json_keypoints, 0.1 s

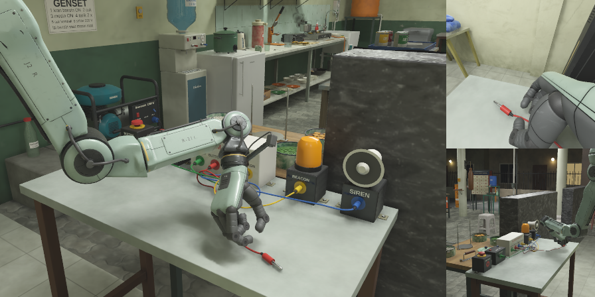R 397 -359 36, 10 -50 -86, -99 4 -14, 12, tips 22 34 129, 23 78 131, 8 52 89, -14 49 80. Base. Camera -249 -730 524, 76 54 -35, 58 -82 0
{"arm": {"points": [385.3, -299.0, 139.1, 413.2, -360.1, 38.4, 381.8, -358.7, 33.9], "thumb": [22.1, 34.3, 128.6], "index": [23.2, 78.2, 130.5], "middle": [7.5, 52.1, 89.0], "ring": [-13.7, 48.6, 79.5]}, "base": [0.0, 0.0, 0.000]}

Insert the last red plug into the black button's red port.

{"arm": {"points": [388.5, -307.4, 137.2, 411.4, -367.3, 34.5, 379.7, -365.0, 31.1], "thumb": [21.4, 34.3, 128.6], "index": [23.0, 78.7, 130.6], "middle": [7.4, 52.3, 89.2], "ring": [-13.7, 48.6, 79.0]}}
